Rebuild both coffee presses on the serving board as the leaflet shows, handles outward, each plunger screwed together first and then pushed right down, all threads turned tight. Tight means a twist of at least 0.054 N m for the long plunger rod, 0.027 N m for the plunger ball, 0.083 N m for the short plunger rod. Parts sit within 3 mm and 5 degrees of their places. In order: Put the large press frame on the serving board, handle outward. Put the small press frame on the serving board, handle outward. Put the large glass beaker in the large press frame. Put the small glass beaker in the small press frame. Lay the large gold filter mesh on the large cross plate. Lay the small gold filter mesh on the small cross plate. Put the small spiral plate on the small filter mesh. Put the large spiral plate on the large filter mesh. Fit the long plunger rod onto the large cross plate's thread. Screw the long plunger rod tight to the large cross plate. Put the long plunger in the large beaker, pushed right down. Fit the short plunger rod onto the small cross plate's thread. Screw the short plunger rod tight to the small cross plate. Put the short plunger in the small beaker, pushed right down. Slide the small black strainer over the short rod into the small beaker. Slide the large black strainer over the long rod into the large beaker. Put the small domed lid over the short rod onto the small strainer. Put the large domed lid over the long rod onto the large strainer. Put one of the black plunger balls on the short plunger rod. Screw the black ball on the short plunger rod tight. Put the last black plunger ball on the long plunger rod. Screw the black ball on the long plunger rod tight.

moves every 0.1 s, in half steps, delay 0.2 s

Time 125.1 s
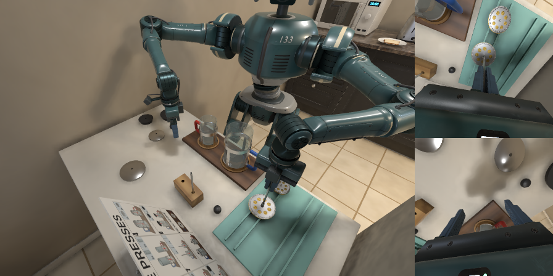C543 R466630405501600500477500597090e442551471 L546621326501600500572499431005e618564342

L500500500500434500500
L500496500500388500500
L500494500500378500500
L500496500500376500500
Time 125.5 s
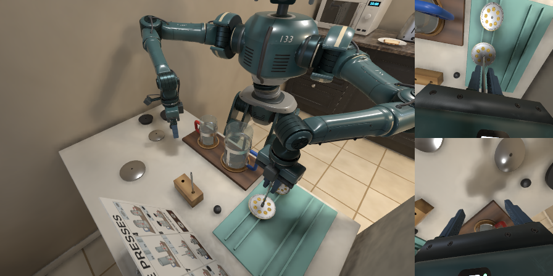C543 R466631405501600501477500597090e442550471 L546621326501600500573499432015e619563342

L500498500500376500500
L500498500500376500500
L500500500500378500494e497496499
L500504500500378500500
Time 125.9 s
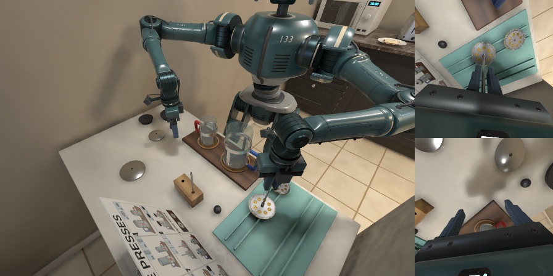C543 R466630405501600501477500597090e442550471 L546620326501600500599499515015e619564342

L500506500498394501485
L500508500500478500500
L500512500500568500500
L500516500500614500500
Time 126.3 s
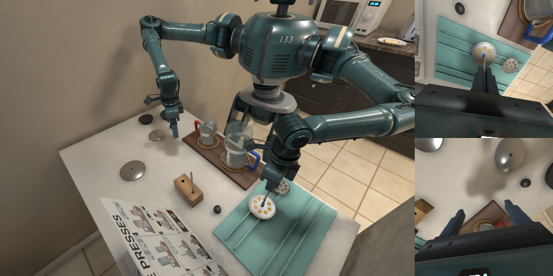C543 R466630405501600501477500597090e442551471 L546620326501600499560500580006e619564342

L500520500500624500500
L502520499500626500500
L502520499500626500500
L502518499500626500500e497498499
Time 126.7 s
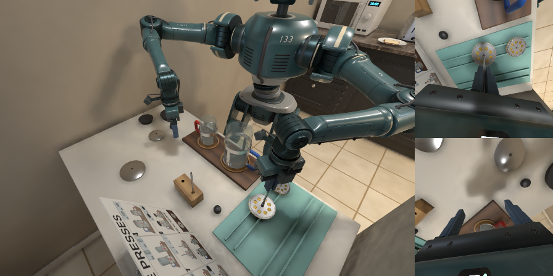C543 R466630405501600500477500597090e442551471 L545620326500600500599500514006e618564342

L503518501500626500500
L503516501501626497500
L503516501501618497500
L503516501502576499500
